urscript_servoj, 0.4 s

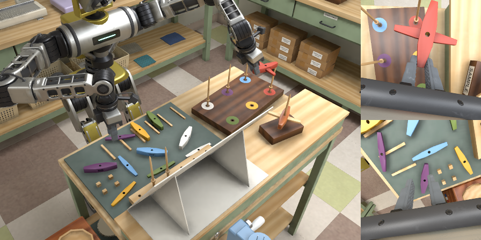R joints 99 46 -92 104 -83 93 -22, 439 -188 157, 0 0 -100, 99 -17 0, 27. L joints 123 46 -126 80 -90 91 107, 522 402 211, 8 42 -90, 98 -18 0, 16. Torso joints 378. Base. Camera 1229 -530 964, -58 46 -67, 62 78 0
servoj([1.7330, 0.7960, -1.6027, 1.8086, -1.4435, 1.6260, -0.3832]) # right
rq_move(194) # right
servoj([2.1512, 0.7954, -2.1992, 1.4002, -1.5762, 1.5916, 1.8648]) # left
rq_move(217) # left
set_torso([0.378])
set_base([0.000, 0.000, 0.0000])

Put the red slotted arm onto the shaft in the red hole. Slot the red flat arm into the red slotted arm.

servoj([2.0668, 0.7669, -2.1687, 1.0815, -1.5945, 1.6397, 1.7850]) # left
rq_move(255) # left
set_base([0.000, 0.000, -0.0002])
